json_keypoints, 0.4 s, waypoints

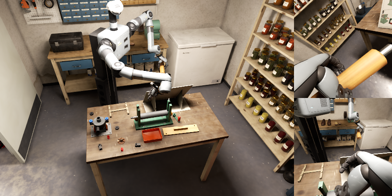R 532 -326 324, -51 -24 -83, -22 97 -14, 19, tips 17 22 123, 26 71 125, 6 44 75, -13 40 66. L 387 354 150, -14 -5 -99, -91 -38 15, 42, tips 17 -17 123, 26 -76 125, 6 -76 124, -15 -76 121. Base. Camera 955 -1348 1288, -30 69 -66, 91 41 1
{"right": {"points": [593.1, -298.1, 423.2, 536.7, -345.3, 326.4, 528.2, -307.5, 320.8], "thumb": [16.9, 21.6, 123.1], "index": [25.7, 71.0, 125.3], "middle": [5.6, 43.6, 74.9], "ring": [-13.1, 40.0, 66.2]}, "left": {"points": [403.4, 360.3, 268.6, 358.4, 342.0, 154.5, 415.4, 365.8, 145.3], "thumb": [17.0, -17.4, 123.5], "index": [26.2, -76.2, 124.8], "middle": [5.6, -76.5, 124.5], "ring": [-15.2, -76.3, 121.0]}, "base": [0.0, 0.0, 0.000]}

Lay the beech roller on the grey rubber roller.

{"right": {"points": [590.8, -299.5, 424.0, 534.5, -346.6, 327.0, 526.0, -308.6, 321.5], "thumb": [16.8, 21.6, 123.1], "index": [25.9, 70.9, 125.3], "middle": [5.6, 43.6, 75.0], "ring": [-13.2, 40.0, 66.3]}, "left": {"points": [401.2, 358.9, 272.0, 363.3, 343.7, 156.7, 406.6, 361.8, 149.8], "thumb": [22.5, -64.0, 104.3], "index": [24.2, -47.3, 115.8], "middle": [5.6, -59.7, 118.7], "ring": [-15.2, -69.2, 119.9]}, "base": [79.5, -6.5, -0.173]}
